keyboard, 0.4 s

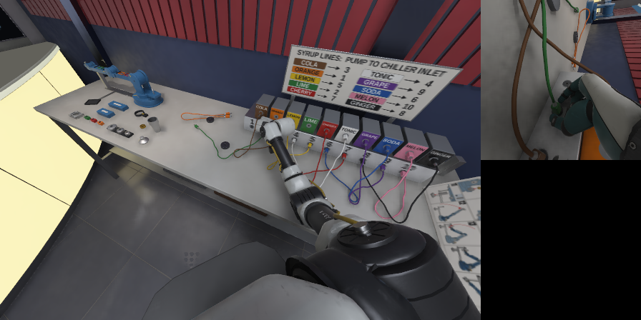R 138 557 675, 29 71 64, -91 0 42, 14, tips 18 28 123, 15 69 125, 7 44 67, -10 41 59, -22 40 54. Base. Head -25 48. Camera 600, 1 76 64, 100 -1 0

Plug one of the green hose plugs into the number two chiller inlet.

> a9 r42 s29 i1 e3 j2 z2 thumb -1 1 1 index -1 -2 0 middle -1 -1 7 ring 0 0 3 little 1 -2 2
